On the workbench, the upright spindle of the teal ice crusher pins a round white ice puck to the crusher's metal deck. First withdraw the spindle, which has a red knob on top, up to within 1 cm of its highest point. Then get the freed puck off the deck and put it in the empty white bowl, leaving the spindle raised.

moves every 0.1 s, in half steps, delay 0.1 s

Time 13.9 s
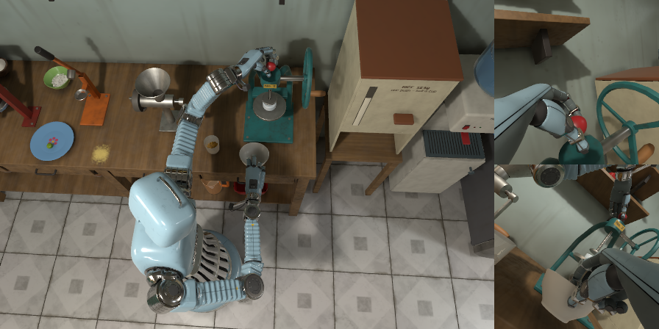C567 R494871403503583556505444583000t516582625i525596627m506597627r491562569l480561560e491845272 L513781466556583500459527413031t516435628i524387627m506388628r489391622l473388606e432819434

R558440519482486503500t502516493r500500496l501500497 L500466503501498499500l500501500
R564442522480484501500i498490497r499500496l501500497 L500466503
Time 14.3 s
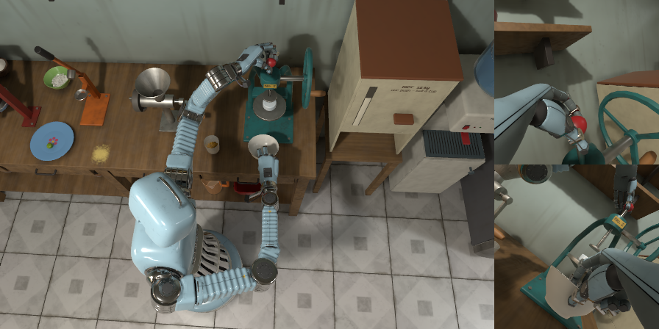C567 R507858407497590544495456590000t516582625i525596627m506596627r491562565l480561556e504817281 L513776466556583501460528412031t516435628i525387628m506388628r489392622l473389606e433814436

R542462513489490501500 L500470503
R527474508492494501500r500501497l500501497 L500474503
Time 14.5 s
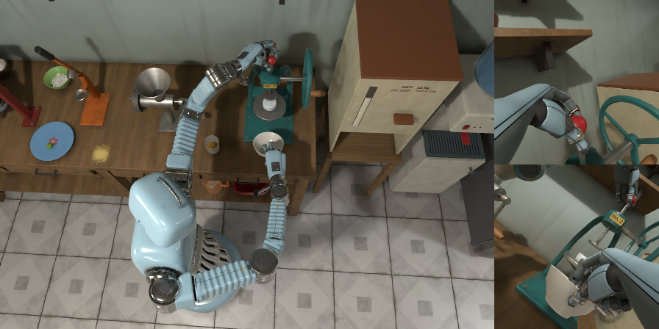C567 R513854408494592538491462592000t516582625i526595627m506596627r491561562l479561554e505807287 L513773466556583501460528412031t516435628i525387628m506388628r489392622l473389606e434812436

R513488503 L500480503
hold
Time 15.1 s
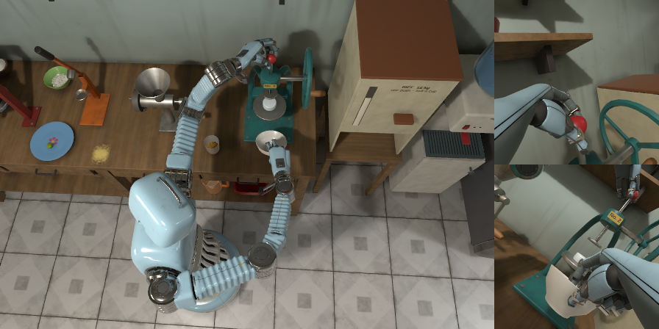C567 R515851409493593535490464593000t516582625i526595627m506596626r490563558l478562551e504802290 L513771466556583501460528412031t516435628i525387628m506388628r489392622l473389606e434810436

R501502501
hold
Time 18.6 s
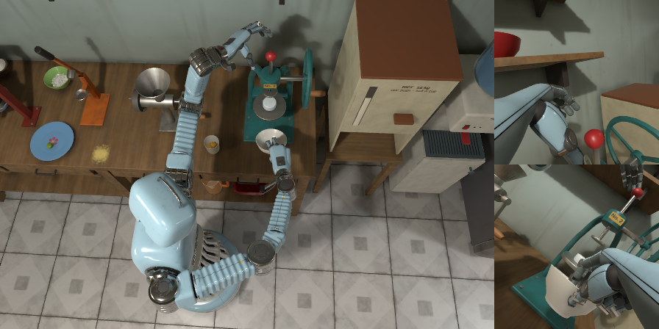C567 R516851411493593535487464592000t516582625i526595627m506596626r491565558l478562551e503803293 L501756465560580495459525412108t516479626i525345627m506345628r489344622l472344602e435801437

R499496507503498500500 L420580472470512476500e418596484
R499496507501498499500 L431592476470512476500e410606468
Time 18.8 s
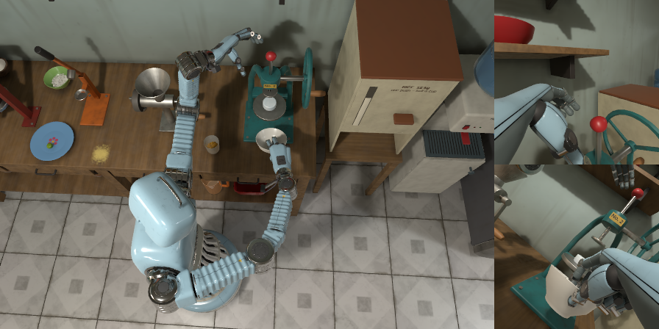C567 R516851412493593536486463592000t516582625i526595627m506596626r491565558l478562551e502803294 L493762461566574485458520412108t516479626i525345627m506345628r489344622l472344603e429809436

R500494506501498499500 L451602483469514478500e416612453
R499494507501496499500 L468610491469514478500e451616441
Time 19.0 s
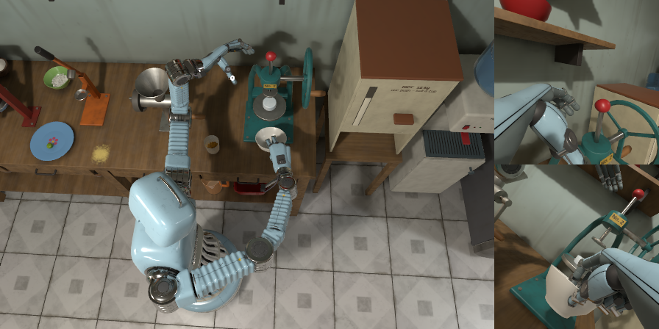C567 R516851413493593536485463592000t516582625i526595627m506596626r491565558l478562551e502804296 L485771458571565475456514412108t516477626i525345627m506345628r489344622l472344603e419821433

R499496507 L489612498469512478500e490616435
R500498506500498500500 L506612505470512479500e514606433
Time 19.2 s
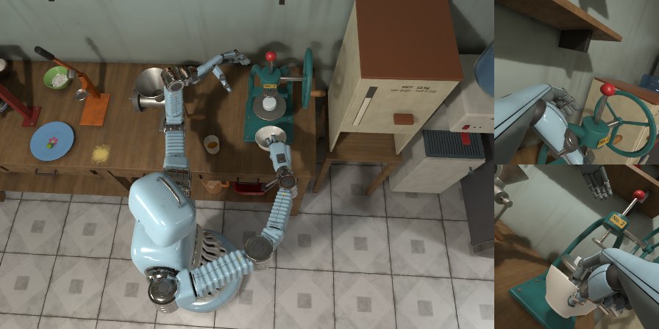C567 R515850414493593537483463591000t516582625i526595627m506596626r491565558l478562551e501804297 L481783457575555464452508413108t516477626i525345627m506345628r489344622l472344603e413834427

R503496505501498499500 L515610508473512482500e524594431
R499496507501496499500 L519608509476510482500e530580430
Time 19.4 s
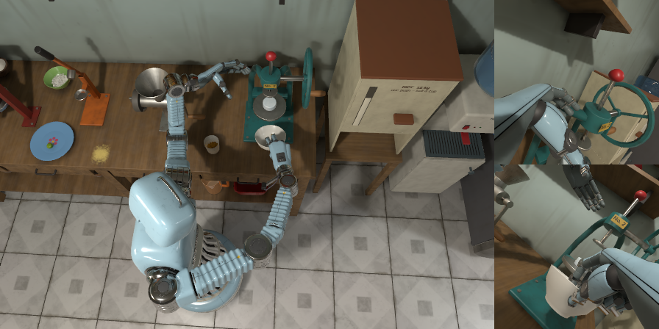C567 R516850415493593536483463591000t516582625i526595627m506596626r491565558l478562551e501804298 L482795457578544455449503414108t516477626i525345627m506345628r489344622l472344603e415847419

R499496507 L520606510476510482500e531568432
R499496507503498500500 L522604509475510483500e530554436
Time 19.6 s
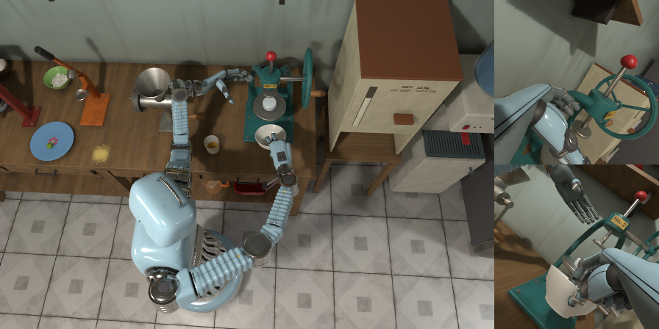C567 R516850416493593537481463591000t516582625i526595627m506596626r491565558l478562551e500804300 L484806458579533448445499416108t516477626i525345627m506345628r489344622l472344603e419856411

R499496507503496500500 L517592507478508486500e525540448
R500496506 L516576506484506488500e520528459
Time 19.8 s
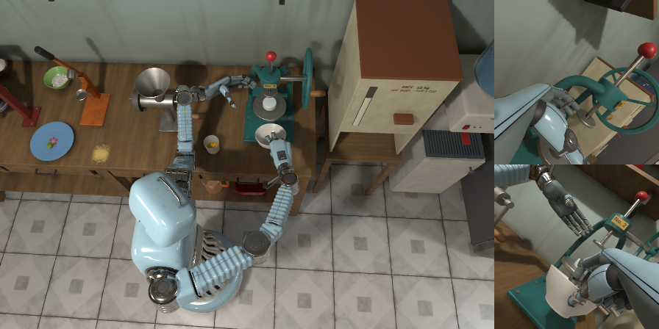C567 R516850417493593537480462590000t516582625i526595627m506596626r491565558l478562551e499805301 L487818459578522442441495419108t516477626i525345627m506345628r489344622l472344603e422862404

R499496504501498499500 L512554505488504492500e515518474
R497498503 L506534502493502496500
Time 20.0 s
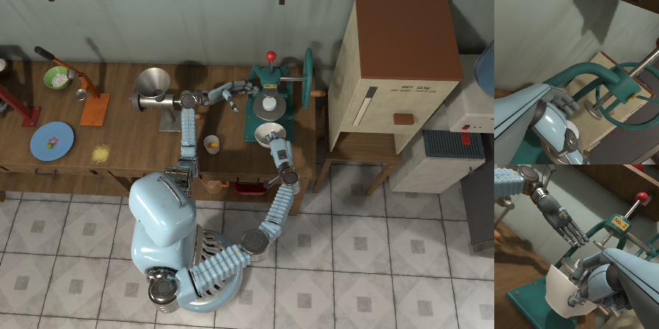C567 R516849417492592537479462590000t516582625i526595627m506596626r491565558l478562551e498805303 L489826459578514438439493421108t516477626i525345627m506345628r489344622l472344603e425865399

R500498500 L500514500497500497500
L499502499
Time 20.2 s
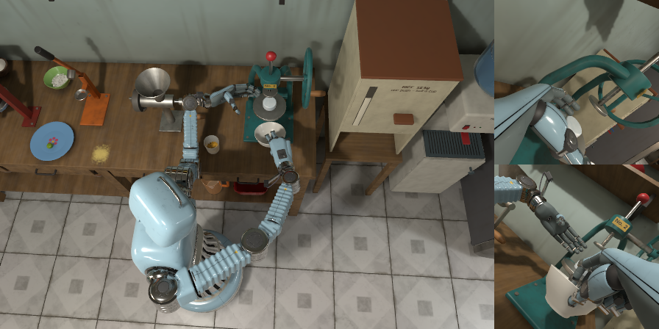C567 R515849418492592538478462590000t516582625i526595627m506596626r491565558l478562551e498805303 L490830460577510437438491422108t516477626i525345627m506345628r489344622l472344603e426867397

hold
hold
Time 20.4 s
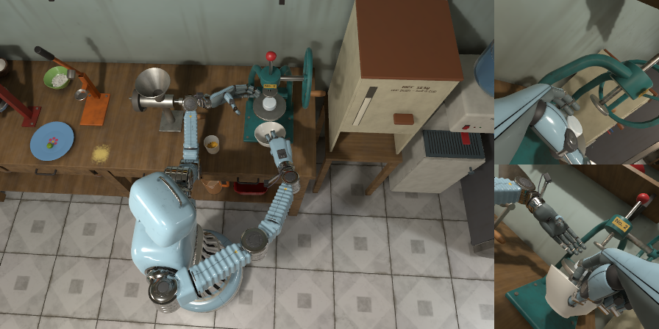C567 R516849418492592538478462590000t516582625i526595627m506596626r491565558l478562551e498805304 L489831460577510437438492422108t516477626i525345627m506345628r489344622l472344603e426867397

hold
hold
R499498499
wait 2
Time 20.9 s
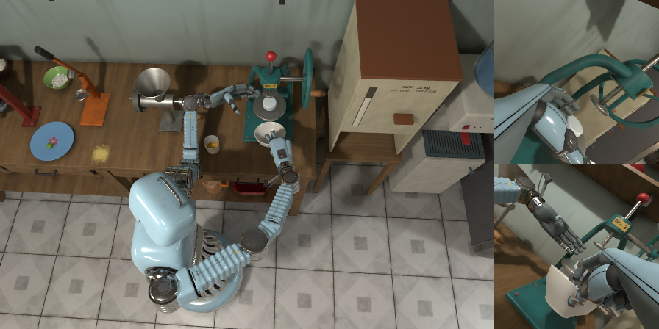C567 R515849418492592538478462590000t516582625i526595627m506596626r491565558l478562551e498805304 L489831460577510437438492422108t516477626i525345627m506345628r489344622l472344603e426867397

L512500505
L526502510
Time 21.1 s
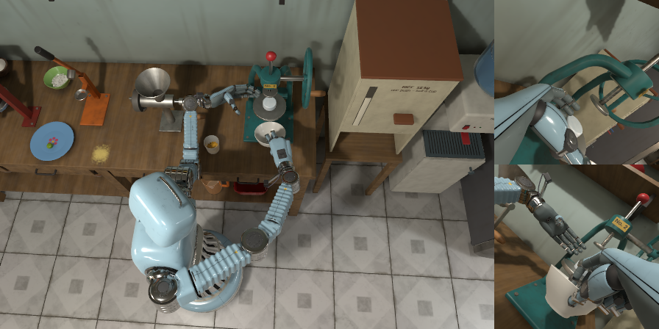C567 R515849418493592538478462590000t516582625i526595627m506596626r491565558l478562551e498805303 L490831460577510437438492422108t516477626i525345627m506345628r489344622l472344603e426867397

L542504516500500503500
L553504518
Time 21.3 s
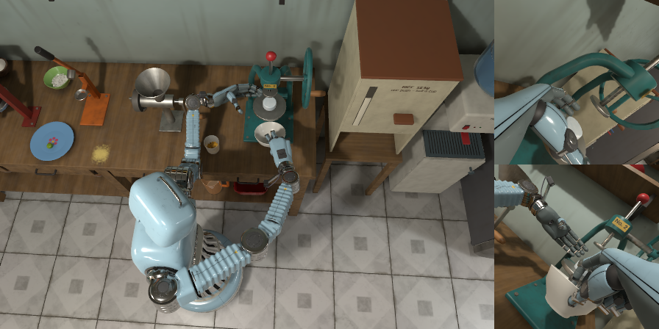C567 R515849418493592538478462590000t516582625i526595627m506596626r491565558l478562551e498805303 L493831461577510437438491422108t516477626i525345627m506345628r489344622l472344603e427866398

L555502517e538492512
L554502511
